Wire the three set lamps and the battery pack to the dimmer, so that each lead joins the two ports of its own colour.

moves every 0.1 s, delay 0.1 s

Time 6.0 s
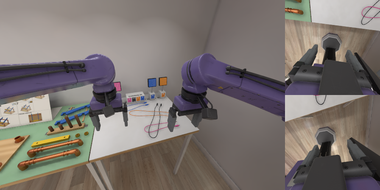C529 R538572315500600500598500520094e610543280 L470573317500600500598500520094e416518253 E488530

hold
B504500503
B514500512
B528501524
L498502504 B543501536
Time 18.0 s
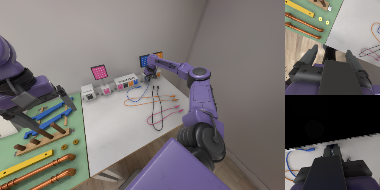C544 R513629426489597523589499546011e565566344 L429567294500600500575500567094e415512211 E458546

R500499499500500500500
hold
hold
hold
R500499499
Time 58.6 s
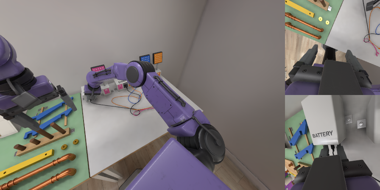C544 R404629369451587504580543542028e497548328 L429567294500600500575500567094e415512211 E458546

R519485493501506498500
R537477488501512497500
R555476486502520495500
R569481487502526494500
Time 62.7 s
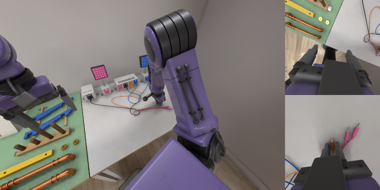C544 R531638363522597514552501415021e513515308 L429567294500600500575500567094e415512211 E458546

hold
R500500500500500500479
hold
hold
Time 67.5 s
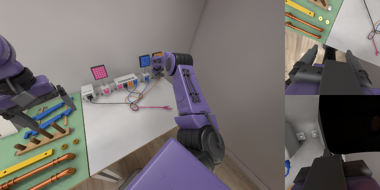C544 R540629442525588541580458542011e537547344 L429567294500600500575500567094e415512212 E458546

R499500500
R499500499
R500500498
L500500500
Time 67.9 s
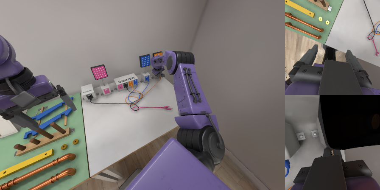C544 R540629441525587542580457542011e538545343 L429567294500600500575500567094e415512211 E458546

hold
hold
R499500499499500501517
hold
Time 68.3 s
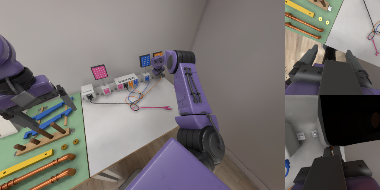C544 R541629441524587542580457542011e538545342 L429567294500600500575500567094e415512211 E458546

hold
R500499499500500500500
R502494496
R506480488
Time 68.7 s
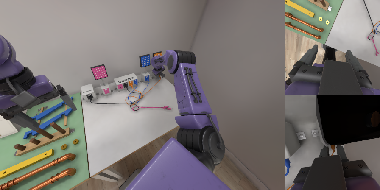C544 R541629441524588542581458542028e538545342 L429567294500600500575500567094e415512211 E458546

R509468474500505501500
R511463454499518504500 L500500499
R511470437498533506500e493451466
R510482427497543509500e486456465
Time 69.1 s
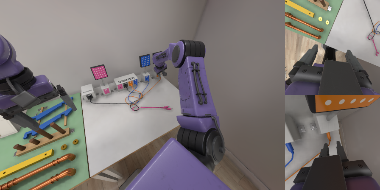C544 R543619431526588539586460533028e539535337 L429567294500600500575500567094e415512211 E458546

R508493423498547510500e482463465
R507499422499548510500e481467465
R507501421500548510500e482471464
R507500422501548510500
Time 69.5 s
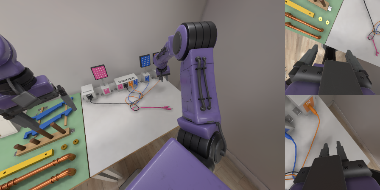C544 R546617405532592522594472483028e534520324 L429567294500600500575500567094e415512211 E458546

R507500422503549510500
R507500424504549509500
R508501425506549508500
R509503426507548507500
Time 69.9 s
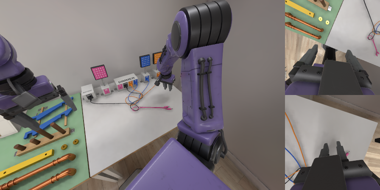C544 R548617379529595509572484433028e528512311 L429567294500600500575500567094e415512211 E458546

R509510431507547506500
R508524443507544504500
R506535460506539503500
R504537477505530501500
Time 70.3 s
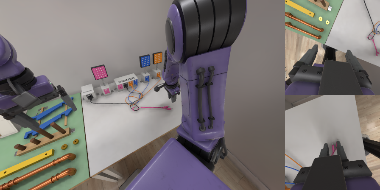C544 R551621357526597503527496404028e522508299 L429567294500600500575500567094e415512211 E458546

R502529489504521501500
hold
hold
R500500499
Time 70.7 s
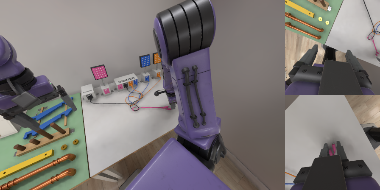C544 R551630352526597501504500400028e517511303 L429567294500600500575500567094e415512211 E458546

hold
hold
hold
hold
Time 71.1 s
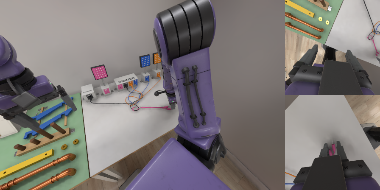C544 R551631352525597501504500400028e517511303 L429567294500600500575500567094e415512211 E458546

hold
R506505501500500500493
R512511502
R513515502
R508515501
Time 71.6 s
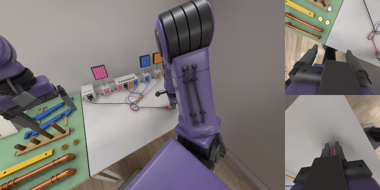C544 R554633352525597501504500400021e519512307 L429567294500600500575500567094e415512211 E458546

R503513500
R497511499
R483508499
R470504499e484503494
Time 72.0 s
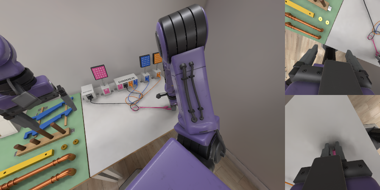C544 R554638352525597501504500400021e518514311 L429567294500600500575500567094e415512211 E458546

R472501499e486502492
Re493501495
R494500499500500500500
hold
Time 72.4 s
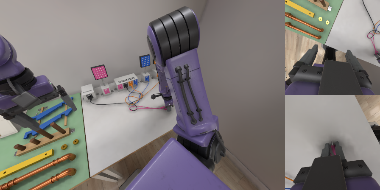C544 R547638352526597501504500400021e515515308 L429567294500600500575500567094e415512211 E458546

hold
hold
hold
R498485500500497500500
R495473499500494500500
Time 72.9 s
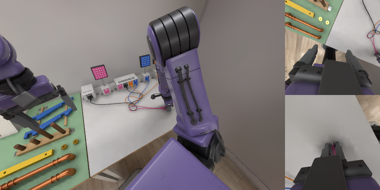C544 R546638352526597501504500400021e515515308 L429567294500600500575500567094e415512211 E458546

R492473498500492500500
R490485497500493500500
R492496498
hold
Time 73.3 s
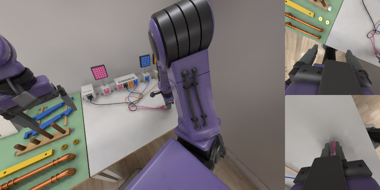C544 R544630352526597504513501401021e514511300 L429567294500600500575500567094e415512211 E458546

hold
hold
hold
R500500500
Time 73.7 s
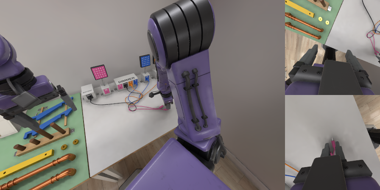C544 R543630351526597504513500401021e514511300 L429567294500600500575500567094e415512211 E458546

hold
hold
hold
R512504502500497500500
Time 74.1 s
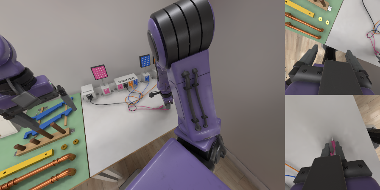C544 R543630351525597504513500401021e514511300 L429567294500600500575500567094e415512211 E458546

R522508504500495500500
R523514504500495500500
R515517503
R506516501500498499500
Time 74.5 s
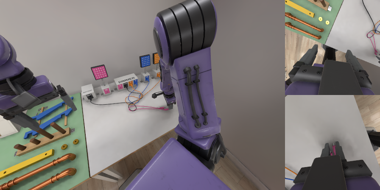C544 R549633353525597505517500401021e518511304 L429567294500600500575500567094e415512211 E458546

R499513500500499499500
R483507496
R470503494
R473501494
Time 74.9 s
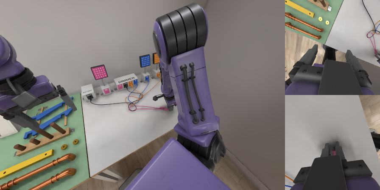C544 R547638352526596505519500402021e515514307 L429567294500600500575500567094e415512211 E458546

R484500496
hold
hold
hold
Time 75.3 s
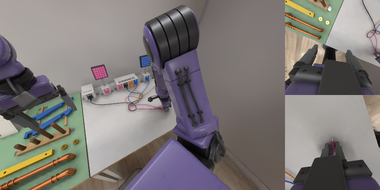C544 R542638351526596505519500402021e513514305 L429567294500600500575500567094e415512211 E458546

R500500500500500500479
hold
hold
hold
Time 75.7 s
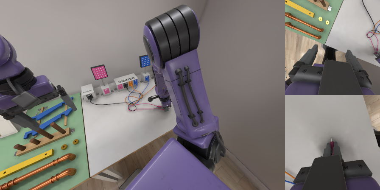C544 R542638351526596505519500402011e513514305 L429567294500600500575500567094e415512211 E458546

R500497500500498500500
R500480500500491500500
R497461500500481500500e520477463
R481451505500472501500e522475454
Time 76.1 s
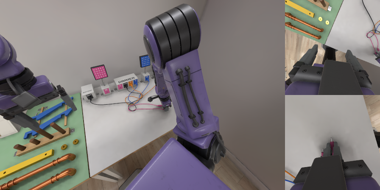C544 R541636351526596506522500402011e513513303 L429567294500600500575500567094e415512211 E458546

R462455512500465500500e518482460
R443471522500462500500
R431487529499461499500
R426497532499461500500
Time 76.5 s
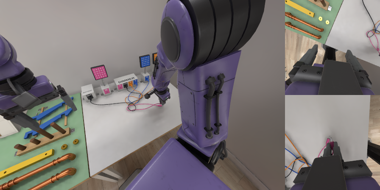C544 R528620356521596516561500421011e518506291 L429567294500600500575500567094e415512211 E458546

R424501532500460501500
R425501532500460501500
R425501532500460501500
R426501533500461501500
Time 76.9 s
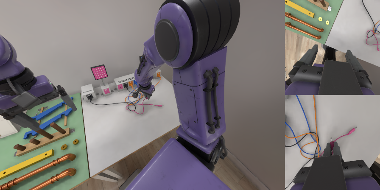C544 R506620366513597523588499452011e517508296 L429567294500600500575500567094e415512211 E458546

R426501534500461501500
R426501535500461501500
R427502536500461501500
R435510536500463501500e498535548
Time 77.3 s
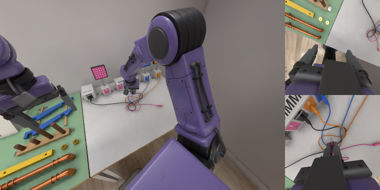C544 R480620377502597525600499497011e515514308 L429567294500600500575500567094e415512211 E458546

R446519534500466502500
R464526529500473502500
R480526522500481501500
R492518512501489501500
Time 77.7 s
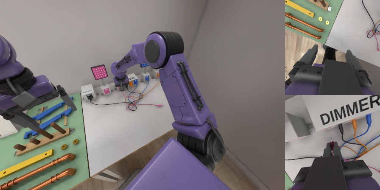C544 R460626390490597523591500541011e514529326 L429567294500600500575500567094e415512211 E458546

R498509505
hold
hold
hold
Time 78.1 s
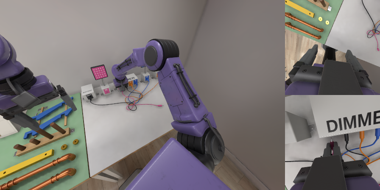C544 R458629392488597523588500547011e514531328 L429567294500600500575500567094e415512211 E458546

hold
hold
hold
R500500500
R499500502
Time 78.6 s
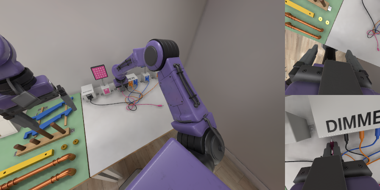C544 R458629392488597523589500547011e514531328 L429567294500600500575500567094e415512211 E458546

R498500504
R497500506
R496500506
R496500506
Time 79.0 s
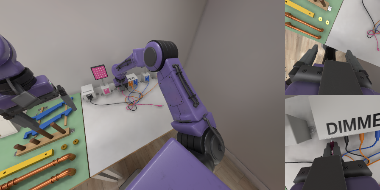C544 R458629394488597523589500546011e514532329 L429567294500600500575500567094e415512211 E458546

R497500506
R497500504500500500500
hold
R499501501
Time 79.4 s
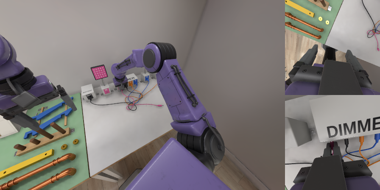C544 R457629395489597523589500546011e513534330 L429567294500600500575500567094e415512211 E458546

R499501500
hold
hold
hold
hold
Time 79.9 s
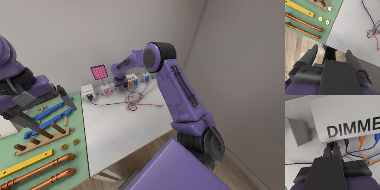C544 R457629395488597523589500546011e513534329 L429567294500600500575500567094e415512211 E458546

hold
R498500502
R497500504
R496500506
R495501507
R494501508
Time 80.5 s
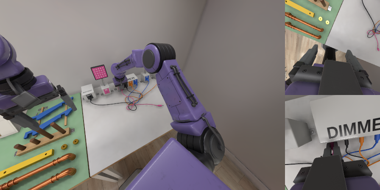C544 R457629396489597522589500546011e512535330 L429567294500600500575500567094e415512211 E458546

R494501508
R493501510
R493501512
R492501513
